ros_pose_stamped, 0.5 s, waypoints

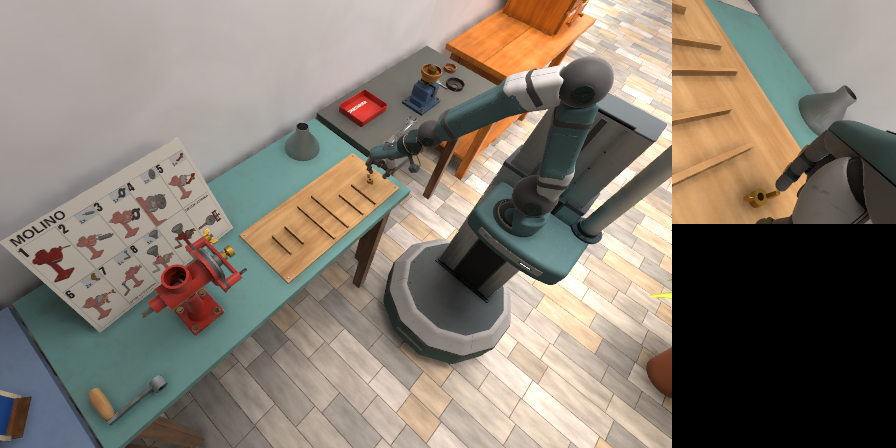R 226 -405 54, -2 1 -100, 37 -93 -1, 18, tips 15 24 125, 15 70 125, 6 43 74. Base. Camera 943 3 944, -44 -34 -83, -70 71 9
pose: {position: {x: 0.2259, y: -0.4047, z: 0.0543}, orientation: {x: -0.982, y: -0.190, z: 0.011, w: 0.006}}
gripper: {position: 0.0181}
thumb: {thumb_x: 0.0151, thumb_y: 0.0236, thumb_z: 0.1245}
index: {index_x: 0.0154, index_y: 0.0699, index_z: 0.1252}
middle: {middle_x: 0.0064, middle_y: 0.0434, middle_z: 0.0741}
base: {forward: 0.0000, left: 0.0000, turn_left: 0.000}

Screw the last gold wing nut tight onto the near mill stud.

pose: {position: {x: 0.2324, y: -0.4206, z: 0.0286}, orientation: {x: -0.982, y: -0.189, z: 0.006, w: -0.007}}
gripper: {position: 0.0179}
thumb: {thumb_x: 0.0156, thumb_y: 0.0239, thumb_z: 0.1241}
index: {index_x: 0.0155, index_y: 0.0702, index_z: 0.1252}
middle: {middle_x: 0.0064, middle_y: 0.0438, middle_z: 0.0739}
